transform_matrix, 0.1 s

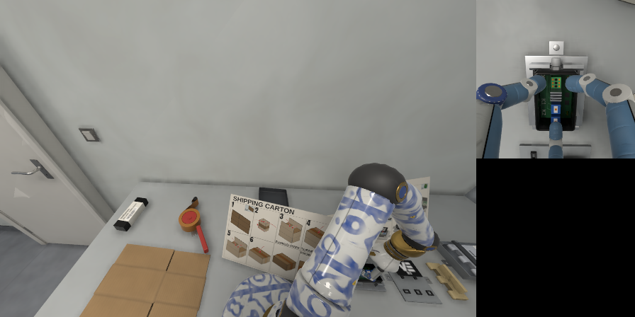R 209 -371 917, 4 22 -98, 77 -63 -11, 53, tips 0 -21 147, 18 11 146, -53 31 146. Base. Camera 26 140 1631, 80 -10 -60, -13 -99 0
matrix: 0.640 0.767 0.035 0.209 0.744 -0.631 0.218 -0.371 0.189 -0.113 -0.975 0.917; gripper: 0.053; thumb: 0.000 -0.021 0.147; index: 0.018 0.011 0.146; middle: -0.053 0.031 0.146
base: 0.000 0.000 0.000

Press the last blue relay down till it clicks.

matrix: 0.640 0.768 0.037 0.209 0.744 -0.631 0.219 -0.372 0.191 -0.113 -0.975 0.906
